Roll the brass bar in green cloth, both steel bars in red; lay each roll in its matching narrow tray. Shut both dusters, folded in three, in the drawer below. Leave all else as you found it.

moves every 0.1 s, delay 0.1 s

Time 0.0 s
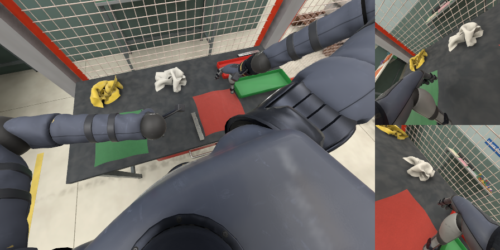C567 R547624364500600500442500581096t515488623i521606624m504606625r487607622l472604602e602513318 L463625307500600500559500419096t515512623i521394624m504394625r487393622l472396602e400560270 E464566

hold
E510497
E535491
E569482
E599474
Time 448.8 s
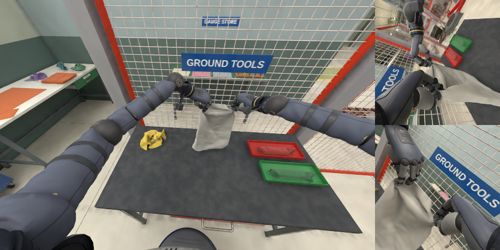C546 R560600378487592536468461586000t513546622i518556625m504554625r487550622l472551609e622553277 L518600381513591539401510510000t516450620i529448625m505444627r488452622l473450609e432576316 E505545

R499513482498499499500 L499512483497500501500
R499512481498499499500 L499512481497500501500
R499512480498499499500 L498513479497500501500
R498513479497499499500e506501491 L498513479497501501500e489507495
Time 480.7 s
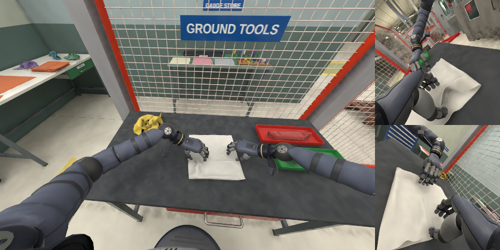C546 R559642335476596517421471553036t516522625i521572625m504573625r487572622l473574609e631569258 L511642332527596495406527519056t515488625i521418625m504417625r487417621l472415609e413601296 E505545

R502502501t496493500 Lt500506499
L499501501
hold
L499501501t500507500
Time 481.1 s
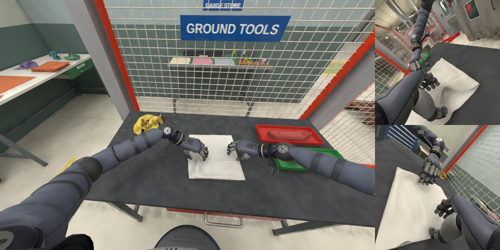C546 R559642335476596516421471553036t515521624i521572625m504573625r487572622l473574609e631569257 L511642332527596495406527519055t515488624i521418625m504417625r487417621l472415609e412601296 E505545

hold
hold
R501499501 L500498501t500508500e497496503
R502496501 L499494501
R502492500e502493499 L499490501t500505500
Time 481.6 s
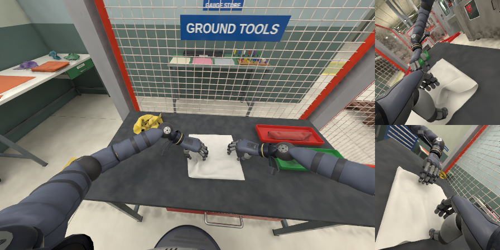C546 R560641335476596517421471553040t513518624i521572625m504573625r487572622l473574609e631569257 L510641332527596495406527519060t515492624i521418625m504417625r487417621l472415609e412600297 E505545

R501489500t501501500 L499488500t500497500
R500488502499497499500t502505500 L499488502501499501500t500494500
R499489505498494497500 L499489505501498503500
R498490513497492495500t502504500 L499491512500497505500
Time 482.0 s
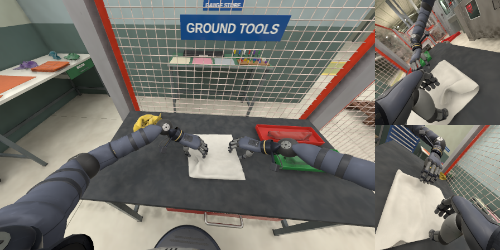C546 R560636337477596514418473550038t514519625i521572625m504573625r487572622l473574609e631565259 L510635334525597496405525518058t515490624i521418625m504417625r487417621l472415609e411597299 E505545

R498491520497490493500 L500492521501496507500
R498491528497490493500 L499492529501496507500
R498491533496490493500e480494537 L499492533501496507500
R497493530497491494500 L499494531501496506500
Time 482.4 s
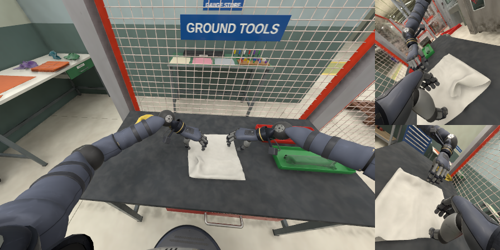C546 R559632348486599506409484538037t515521625i521572625m504573625r487572622l473574609e624564272 L509632345515599498402515512057t515489624i521418625m504417625r487417621l472415609e416592305 E505545

R497495524498493495500 L499496525501497504500
R499498513 L499498514
R500498504
L500499500
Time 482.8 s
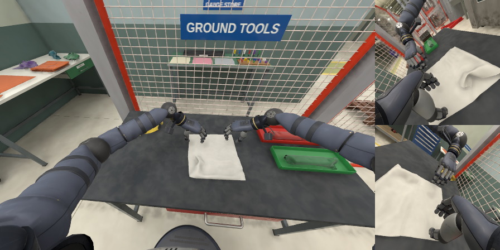C546 R559631354490599503406489532037t515521625i521572625m504573625r487572622l473574609e619563279 L509631352511599499401511509057t515489624i521418625m504417625r487417621l472415609e420589307 E505545

hold
R500500500
hold
R499500495500501500500 L502500494
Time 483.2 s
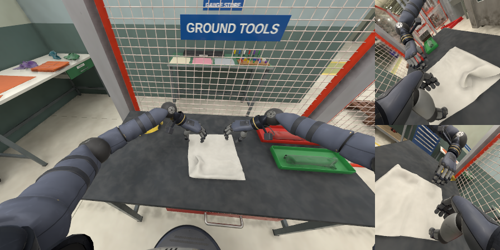C546 R559631354490599503406489532037t515521625i521572625m504573625r487572622l473574609e619563279 L509631352511599499401511510057t515489624i521418625m504417625r487417621l472415609e420589307 E505545

R498501485501503502500 L506500481500501498500
R496502475502506504500 L509502471499503496500
R495503469503508505500 L510503465499503495500
R495505469503508506500 L510504464499503494500e490510489
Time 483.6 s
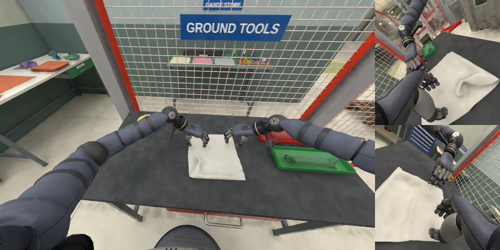C546 R557631347486599506409485538037t515521625i521572625m504573625r487572622l473574609e623563274 L512631343515599498402515512057t515489624i521418625m504417625r487417621l472415609e418592305 E505545

R495507473503509507500 L509505469499504494500
R496507480503509506500 L507507476499504494500
R498508486503509506500 L505508484499504494500
R499509491502507505500 L502508491499503495500
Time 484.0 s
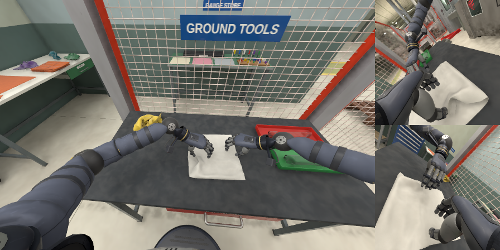C546 R555635336478596515418473550037t515521625i521572625m504573625r487572622l473574609e631565260 L516634330525597496405525518057t515489624i521418625m504417625r487417621l472415609e414598300 E505545

R500511496501504503500 L501510496
R500511499 L500512499
R500511500 L500512500
R499510500 L500509500
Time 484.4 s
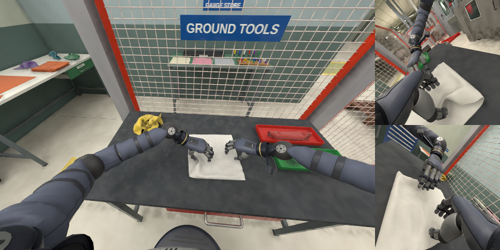C546 R555639334476596516421471553037t515521625i521572625m504573625r487572622l473574609e631567258 L516639329527596495406527519057t515489624i521418625m504417625r487417621l472415609e414600298 E505545

R499508500 L500507500
R500506500 L500506500
L500504500
R500503500 L500502500
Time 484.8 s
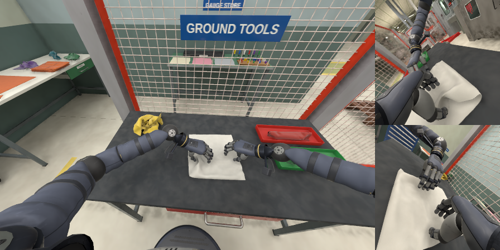C546 R555642335476596517420471553035t515522624i521572625m504573625r487572622l473574609e630569259 L516642329527596495406527519056t515489624i521418625m504417625r487417621l472415609e415602297 E505545

L500502500
R500503500 Lt500500501
hold
Rt500498500 Lt501500501
L499502500
L498502501
L497502501499500499500
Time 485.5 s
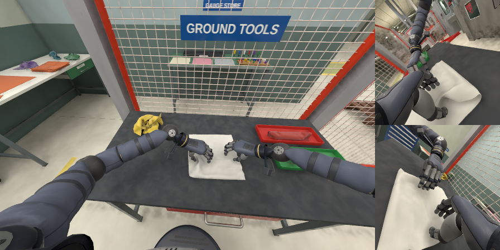C546 R555642335476596517420471553035t515523624i521572625m504573625r487572622l473574609e630569259 L516641329526596495406527519055t515488625i521418625m504417625r487417621l472415609e415601297 E505545

Rt499497501 L495502501t501501500
L494502502t501502500
L494502502t501504500
Rt499496500 L494502503
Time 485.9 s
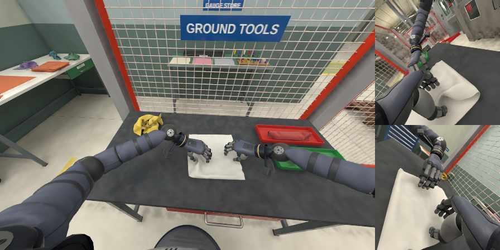C546 R555642335476596517420471553035t515523624i521572625m504573625r487572622l473574609e630569259 L514642330527596495406528519053t515485625i521418625m504417625r487417621l472415609e413602297 E505545

L494502503t500506500
L494502504
Rt499496501 L494502504t500507499
L494502504t500508499
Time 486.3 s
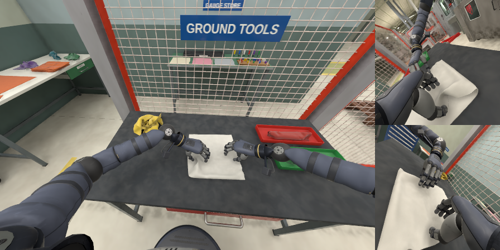C546 R555642335476596517420471553035t515522624i521572625m504573625r487572622l473574609e630569259 L512642331527596495406528519053t516485625i521418625m504417625r487417621l472415609e412601296 E505545

Rt499495501 L494502504
L495502504t499508500
L495502504
L495502505
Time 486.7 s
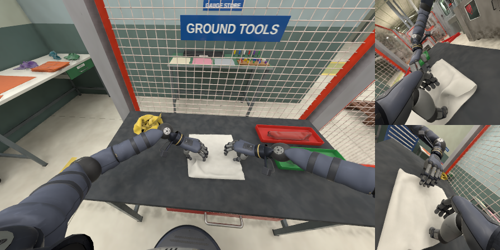C546 R555642335476596517420471553035t515522624i521572625m504573625r487572622l473574609e630569259 L511642332527596495406528519055t516488624i521418625m504417625r487417621l472415609e412601296 E505545

Rt499495501 L496502505
L497502503t499506501
L498502502
hold
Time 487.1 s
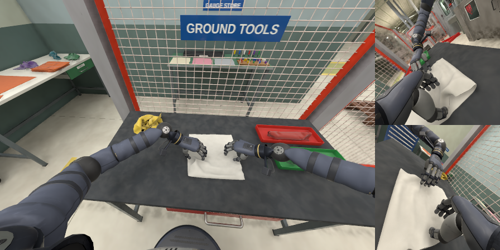C546 R555642335476596517420471553035t515522625i521572625m504573625r487572622l473574609e630569259 L509641333527596495406528519056t516489624i521418625m504417625r487417621l472415609e411601296 E505545

Lt498506500
Rt499494500
L498503502
L498503504
L499503505
Rt499494501 L499503506t499507500
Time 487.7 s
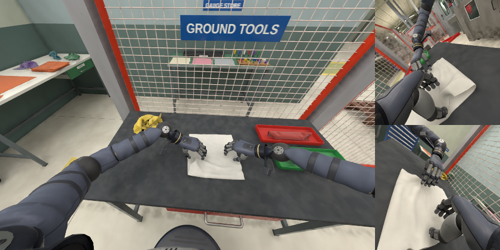C546 R555642335476596517420471553036t515522624i521572625m504573625r487572622l473574609e630569259 L509641334527596495406528519056t515488625i521418625m504417625r487417621l472415609e411601297 E505545

L499503506
L499502506
L499502506
L499503505
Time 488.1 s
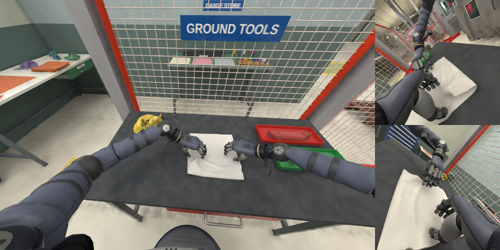C546 R555642335476596517420471553036t515522624i521572625m504573625r487572622l473574609e630569259 L509641336527596495406528519056t515489625i521418625m504417625r487417621l472415609e413600297 E505545

L499503504
hold
Rt499494501
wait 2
R501499500t499489500i500504500m500504500r500504500l500504500e501495501 L498498502t500498500i500505500m500505500r500505500l500505500
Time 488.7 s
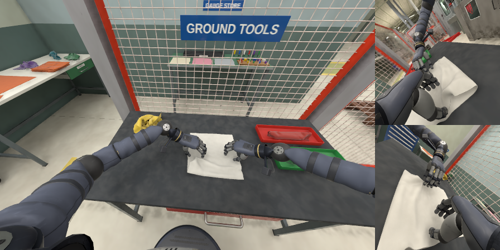C546 R555642335476596517420471553036t515522625i521572625m504573625r487572622l473574609e630569259 L509641337527596495406528519056t515489625i521418625m504417625r487417621l472415609e413600298 E505545

R501495500t499488500 L498494502t500497500
R501490500t500489500l500504500 L499490501i500505500m500505500r500505500l500505500
R500488500t500499500 L500487500t500496500m500503500
R500489502499497498500t501505500 L500489502501499502500t500500499i500501500m500501500r500503500l500502500e498491506
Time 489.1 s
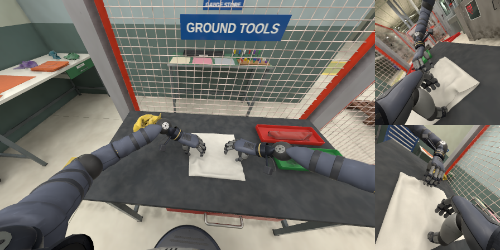C546 R555638334476596516420471553051t514510625i521576625m504576625r487576622l473579609e631566259 L509638336527596494406528519049t515486625i521423625m504422625r487422621l472421609e412599298 E505545

R500491507498493496500t501507500 L500492506501498504500t500493499i500504499m500502499r500506500l500505500e500489508
R499493518498489495500 L500494517500496505500t500497500i500501500m500501500r500501500l501500500
R499495527497487493500 L500496527500495507500t500494500i500503500m500502500r500499500l500499500
R500496535496486492500 L500496534501495508500t500501501i500498501m500499501r500497500l500497500
